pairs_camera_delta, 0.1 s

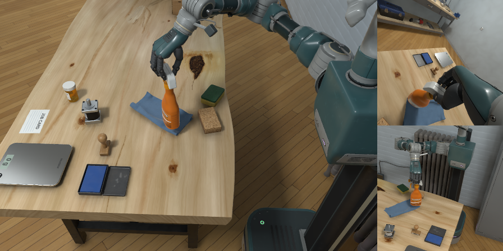R -62 -160 973, -3 69 72, -87 33 -35, 17, tips 16 30 124, 21 63 126, 3 61 125, -12 60 122, -27 59 109. Camera 841, 0 -70 -71

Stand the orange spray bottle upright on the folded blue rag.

position x=-29 y=-35 z=+32 rotation rx=+0.5 ry=+5.5 rz=+6.2 grip=-15 thumb thumb_x=-1 thumb_y=+41 thumb_z=-21 index index_x=-1 index_y=-27 index_z=-13 middle middle_x=+1 middle_y=-11 middle_z=-5 ring ring_x=+0 ring_y=-5 ring_z=-2 little little_x=+0 little_y=-2 little_z=+0
